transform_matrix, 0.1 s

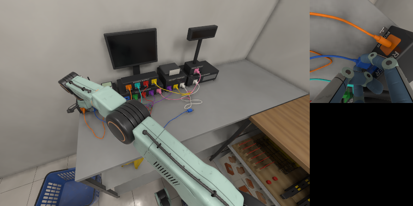R 631 363 42, 25 -1 -97, 97 1 25, 22, tips 0 28 102, 14 -1 144, -14 -1 144. Base. Head -21 47. Camera 56 182 603, 64 -24 -73, -35 -94 0
matrix: -0.009 0.967 0.253 0.631 1.000 0.013 -0.012 0.363 -0.014 0.253 -0.967 0.042; gripper: 0.022; thumb: 0.000 0.028 0.102; index: 0.014 -0.001 0.144; middle: -0.014 -0.001 0.144
base: 0.000 0.000 0.000
head: -0.360 0.820

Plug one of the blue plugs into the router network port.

matrix: -0.009 0.962 0.272 0.635 1.000 0.012 -0.010 0.363 -0.013 0.271 -0.962 0.043; gripper: 0.007; index: -0.011 -0.003 0.131; middle: 0.010 -0.003 0.132
